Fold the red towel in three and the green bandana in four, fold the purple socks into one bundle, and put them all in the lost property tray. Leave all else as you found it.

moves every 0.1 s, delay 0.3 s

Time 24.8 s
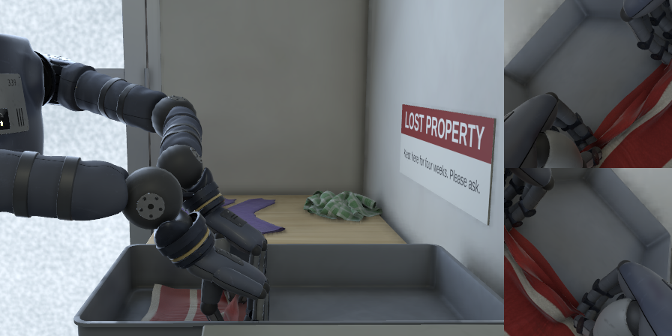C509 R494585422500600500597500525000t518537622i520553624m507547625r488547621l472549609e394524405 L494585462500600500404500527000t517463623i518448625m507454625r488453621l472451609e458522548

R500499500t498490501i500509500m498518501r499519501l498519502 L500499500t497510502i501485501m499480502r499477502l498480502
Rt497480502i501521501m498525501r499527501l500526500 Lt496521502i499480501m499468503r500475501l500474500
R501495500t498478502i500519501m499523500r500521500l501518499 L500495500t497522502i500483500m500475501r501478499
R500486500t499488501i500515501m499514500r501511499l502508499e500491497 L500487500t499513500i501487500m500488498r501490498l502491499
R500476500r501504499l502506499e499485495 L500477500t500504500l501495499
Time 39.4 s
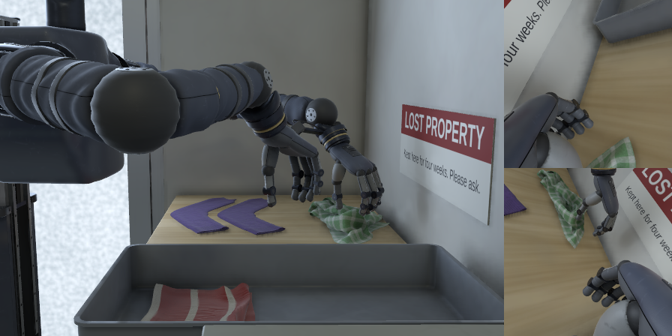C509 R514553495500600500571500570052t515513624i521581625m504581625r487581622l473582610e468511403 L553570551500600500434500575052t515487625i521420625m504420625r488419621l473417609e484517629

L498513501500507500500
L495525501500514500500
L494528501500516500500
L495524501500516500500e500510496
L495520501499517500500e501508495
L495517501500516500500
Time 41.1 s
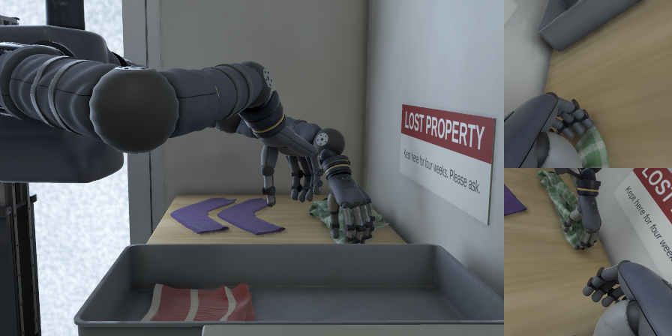C509 R514553495500600500571500570052t515513624i521581625m504581625r487581622l473582610e468510403 L549587551500600500467500594053t514488624i521420625m504420625r488420621l473417609e484526625

Li500505500m500505500l500504500
Lt500495500i500505500m500505500r500504500l500504500
Lt500495500i500505500m500505500r500504500l500505500
Lt500494500i500505500m500505500r500504500l500505500
Lt500494500i500505500m500505500r500504500l500505500
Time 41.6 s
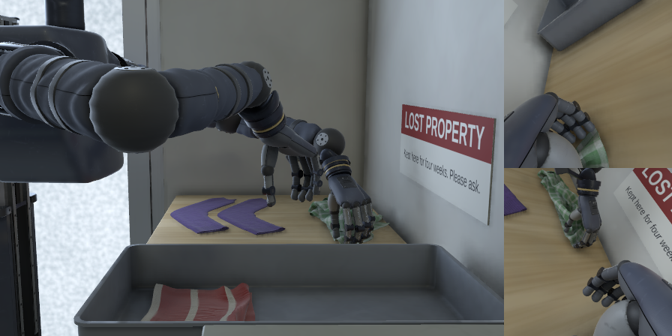C509 R514553495500600500571500570052t515513624i521581625m504581625r487581622l473582610e468510403 L549587551500600500467500594043t515486624i521427625m504429625r488428621l473424609e484526625

Lt500493500i500505500m500505500r500504500l500505500
Lt501493500i500505500m500505500r500504500l500505500
Lt501492500i500505500m500505500r500504500l500505500
Lt501492500i500505500m500505500r500504500l500505500
Lt501491499i500505500m500505500r500504500l500505500
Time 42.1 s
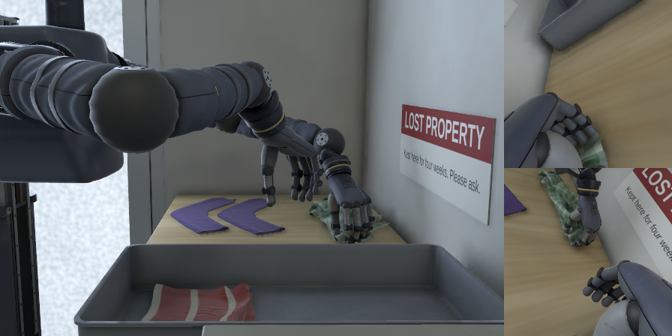C509 R514553495500600500571500570052t515513624i521581625m504581625r487581622l473582610e468510403 L549587551500600500467500594034t514484625i521433625m504436625r488434621l472432609e484526625

Lt500490499i500505500m500505500r500504500l500505500
Lt500490499i500506500m500505500r500504500l500506500
Lt500493500i500506500m500505500r500504500l500506500
Lt501494500i500506500m500505500r500504500l500506500
Lt501494500i500507499m500505500r500504500l500506500
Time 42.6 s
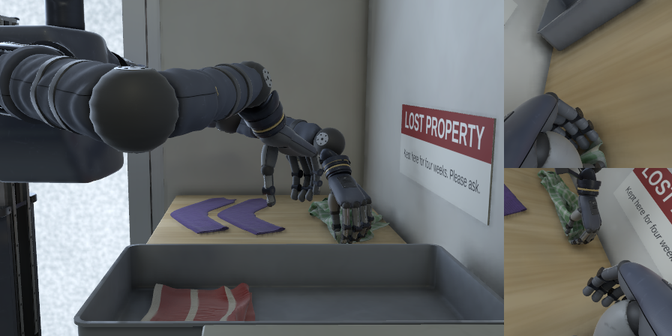C509 R514553495500600500571500570052t515513624i521581625m504581625r487581622l473582610e468510403 L549587551500600500467500594018t514476625i521442626m504445625r488441621l472441609e484526625

Lt501493500i500507499m500505500r500504500l501506500
Lt501493500i500505499r500504500
Lt500492499r500505500
Lt500490499r500505500
Lt500490499r500504500
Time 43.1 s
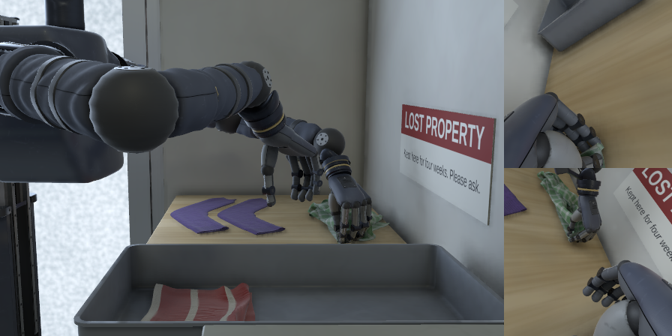C509 R514553496500600500571500570052t515513624i521581625m504581625r487581622l473582610e468510403 L549587551500600500467500594003t515469625i521451625m504452626r488447621l472450610e484526625

Lt501484495i499507497m500504497
Lt503473490i498513495m501508496
Lt504465484i497517492m501510494
hold
L500500499
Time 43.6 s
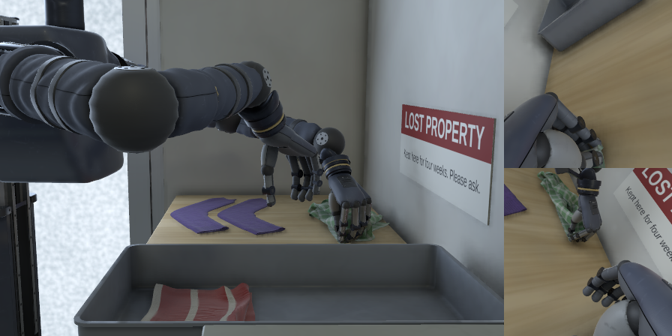C509 R514553496500600500571500570052t515513624i521581625m504581625r487581622l473582610e468510403 L549587552500600500467500594000t515465625i522452625m504453625r488453622l473451609e484526625

L501490499
L504477493500499500500
L507467484500498500500
L510468472500496500500
L514476461500493500500e520487474
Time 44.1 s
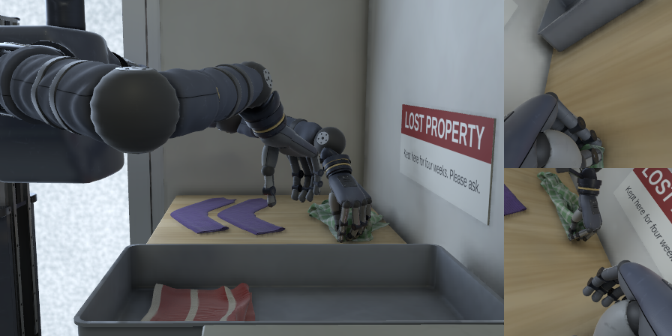C509 R514553495500600500571501570052t515513624i521581625m504581625r487581622l473582610e468510403 L549586551500600500467500594000t515463625i522452625m503455624r488453622l473451609e484525625

L515483454500492500500e521489468
L516486453500492500500e520491464
L515487454500492500500e518492462
L514487456500492500500e515492462
L513489460500493499500e512493464
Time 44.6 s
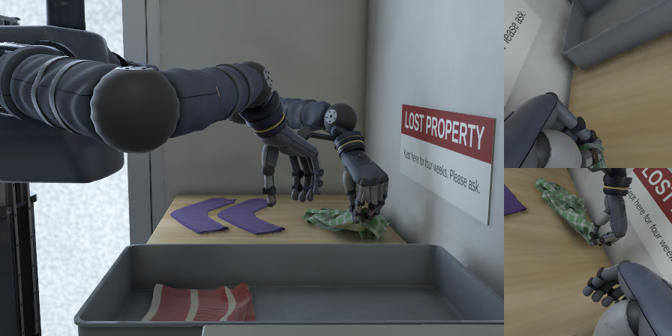C509 R514553495500600500571501570052t515513624i521581625m504581625r487581622l473582610e468510403 L556571532499600500457500590000t515463625i522452625m503455624r488453622l473451609e495518610

L511490466500494499500e510493467
L509492472500495500500e507495471
L508493477500496500500e504494477
L505496485
L502498493500499499500
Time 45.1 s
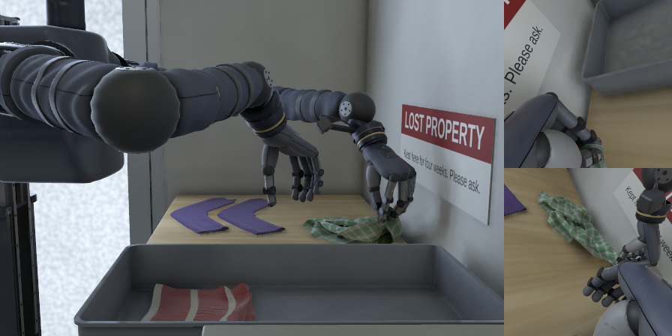C509 R514553495500600500571500570052t515513624i521581625m504581625r487581622l473582610e468510403 L563565512499600500446499584000t515463625i522452625m503455624r488453622l473451609e501515594

hold
hold
hold
hold
hold
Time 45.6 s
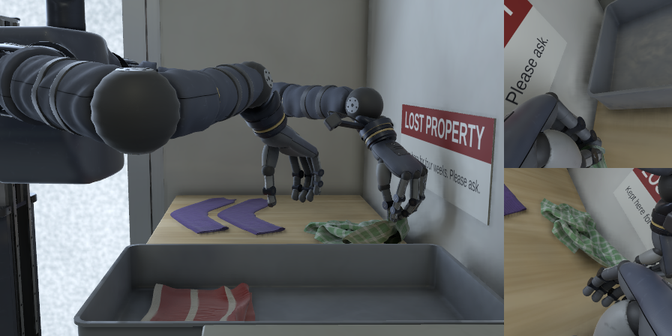C509 R514553496500600500571500570052t515513624i521581625m504581625r487581622l473582610e468511403 L566563505500600500443499582000t515463625i522452625m503455624r488453622l473451609e503513587

R503502506500502500500 L500492513499498498500
R507503513500503500500 L501483526499495496500
R509504520500504500500 L502476536499494494500
R510505522500505500500 L501474540499493494500
R511506522500506500500 L501472541499493493500
R512506521500506499500 L501473541499493493500e487486537
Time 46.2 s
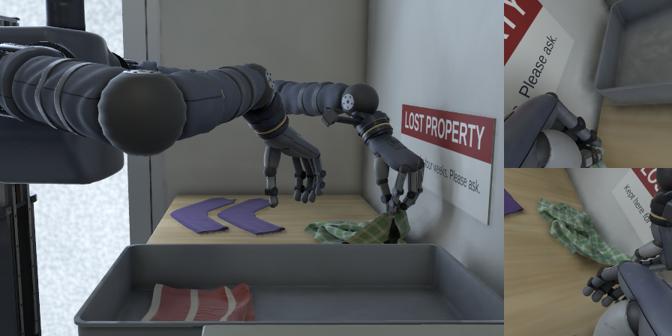C509 R515554498499600500573500568052t515513624i521581625m504581625r487581622l473582610e470511406 L566560510503600500440502580000t515463625i522452625m503455624r488453622l473451609e502511594

R514507522500506499500 L502475543499492494500e484485537
R516509524500505500500 L501477544499492494500e482489534
R519512529500502500500 L501481545499492495500
R524513533500499499500 L502483545499492497500
R527517534500496499500 L502488544499493499500
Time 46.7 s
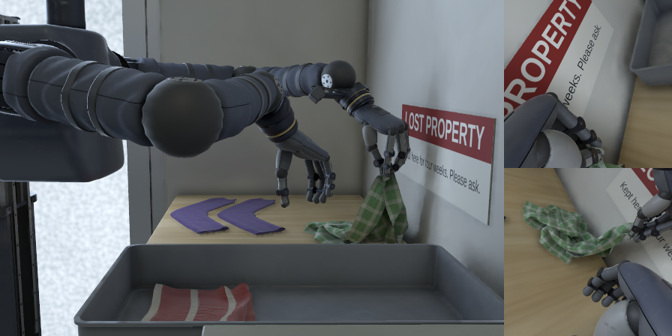C509 R522557510500600500580500560052t515513624i521581625m504581625r487581622l473582610e480514417 L567545533516599499431512571000t515463625i522452625m503455624r488453622l473451609e495504615

R529518534500495499500 L502490542499493500500
R528517533500495500500 L501493540499493501500
R526516531501495500500 L501494536499494501500
R523514527501495499500e508504530 L501495531499495500500
R520512522500496499500 L501496527499495500500e488497512
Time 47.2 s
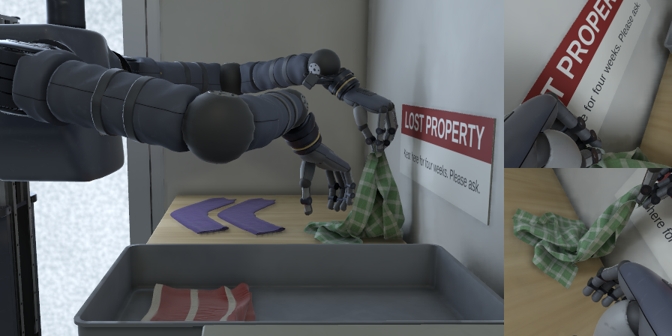C509 R535565527500600499578501562052t515513624i521581625m504581625r487581622l473582610e489518436 L568537557521598499422518560000t515463625i522452625m503455624r488453622l473451609e484503630

R517509518500497499500 L501497522499496500500e490496509
R513508514501498499500 L501497517500497500500e492496507
R507505508 L500499510500498500500e496501504
L500498503e500500500
hold
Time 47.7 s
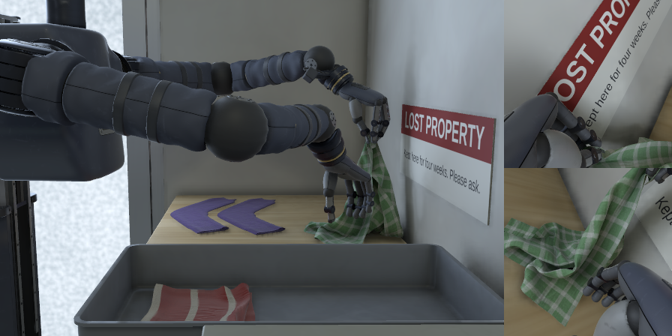C509 R547572541500600499573501568052t515513624i521581625m504581625r487581622l473582610e493520453 L569535574521598499417519552000t516463625i522451625m503455624r488453622l473451609e477502638

hold
hold
hold
hold
R505512503500498500500
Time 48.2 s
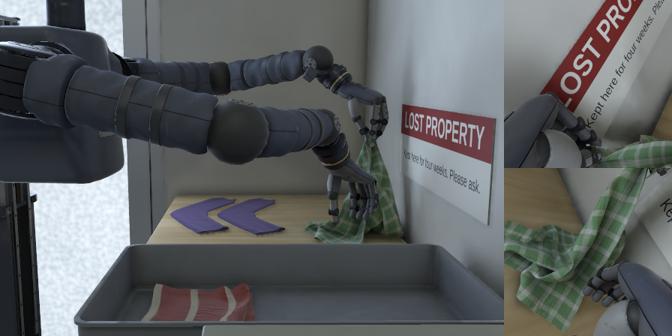C509 R549574543500600500573500569052t515513624i521581625m504581625r487581622l473582610e493521456 L569534576521598499416518550000t516463625i522451625m503455624r488453622l473451609e476502639

R510525507500496500500
R512528510500495500500
R511523509500495500500
R507517505
R502513501500499500500
R500509500
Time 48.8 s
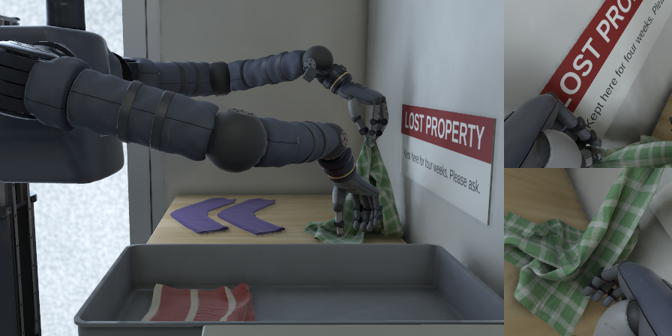C509 R552582546500600500569500572052t515513624i521581625m504581625r487581622l473582610e493525461 L569534576521598499416519550000t516463625i522451625m503455624r488453622l473451609e476502639

R500506500
Rm500500501
hold
hold
Rt500503500i500498500m500498500r500497500l500499500
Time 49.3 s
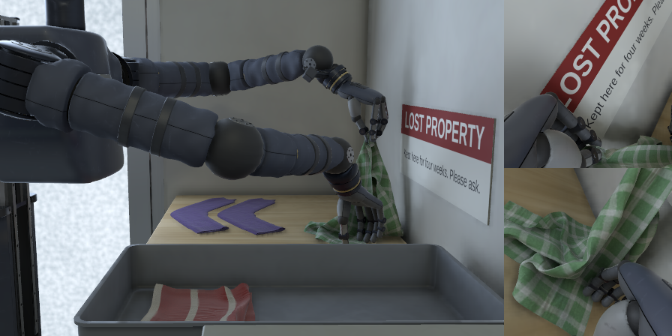C509 R554588547500600500567500574052t515513624i521580625m504581625r487581622l473582610e492528465 L568534576521598499416519550000t516463625i522451625m503455624r488453622l473451609e476502639

Rt500505500i500495500m500495500r500495500l500497500
Rr500495500l500497500
Rt500505500i500495500m500495500r500495500l500497500
Rt500505500i500495500m500496500r500495500l500497500
Ri500495500m500496500r500495500l500497500
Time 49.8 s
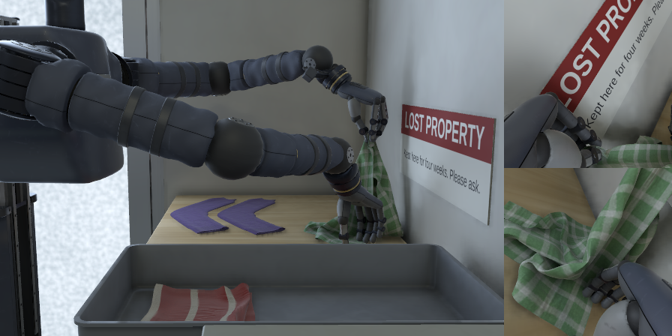C509 R554588547500600500567500574047t515514624i521577625m504576625r487577622l473580610e492528465 L568534576521598499416519550000t516463625i522451625m503455624r488453622l473451609e476502639

Rt500505500i500495500m500496500r500495500l500497500
Rt500506500i500496500m500496500r500495500l500496500
Ri500495500m500496500r500495500
Rt500506499i500495500m500496500r500495500l500496500
Rt500507499i500495500m500496500r500495500l500496500
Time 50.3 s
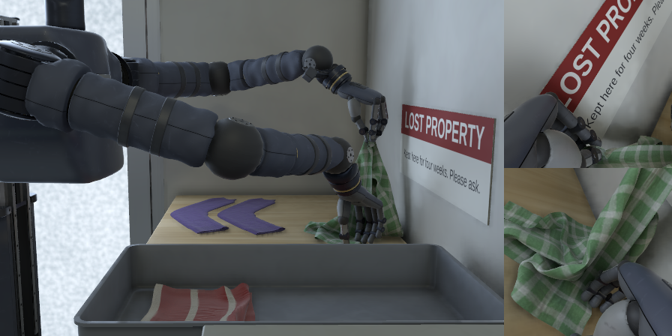C509 R554588547500600500567500574039t515516625i521571625m504571625r487570622l473576610e492528465 L568534576521598499416519550000t516463625i522451625m503455624r488453622l473451609e476502639

Rt500506500i500495500m500496500r500495500l500496500
R499504499t500504500i500495500m500496500r500495500l500495500
Rt500504500i500495500m500496500r500495500l500495500
Rt500505500i500495500m500496500r500495500l500494500
Rt500505500i500495500m500496500r500494500l500494500
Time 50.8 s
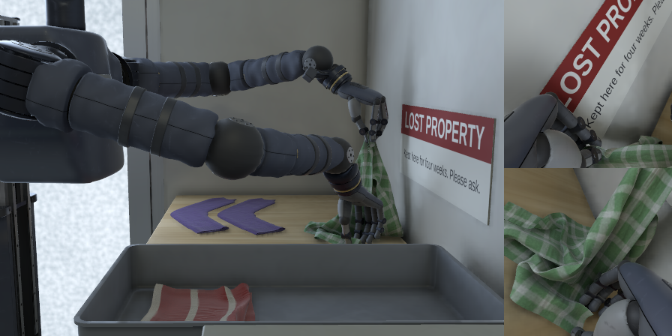C509 R554588548500600501567499574025t515524624i521564625m504564625r487561622l472569610e492528465 L569534576521598499416519550000t516463625i522451625m503455624r488453622l473451609e476502639

Rt500505500i500495500m500496500r500494500l500494500
Rt500506500i500495500m500496500r500494500l500494500
Rt500506500i500494500m500496500r500494500l500494500
Rt500506500i500494500m500496500r500495500l500494500
Rt500507499i500494499m500495500l500494500
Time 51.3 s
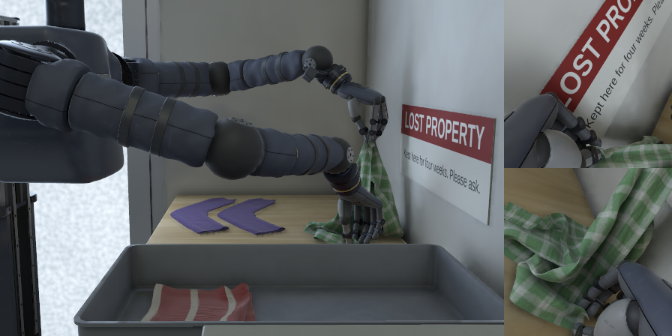C509 R554587548500600501567499574012t515530625i521558626m504558625r487552622l472559610e492528465 L568534576521598499416519550000t516463625i522451625m503455624r488453622l473451609e476502639

Rt500506500i500499499m500495500l501494499
Rt500506500m500495500
Rt501506500m500495500
Rt501507500m500495500l500499500
Rt501507498i500497499m500498499
